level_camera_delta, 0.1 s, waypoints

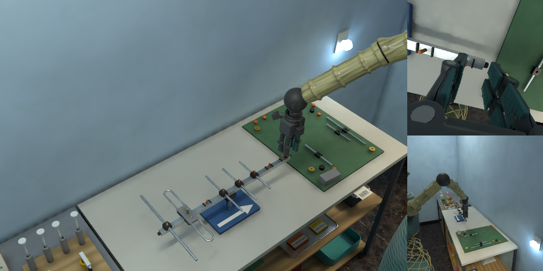R 321 1259 1339, -1 100 0, 80 1 60, 35. Base. Camera 2231, 0 67 75, 100 0 0

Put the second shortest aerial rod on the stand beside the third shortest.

R580540560500500499500 B500500500
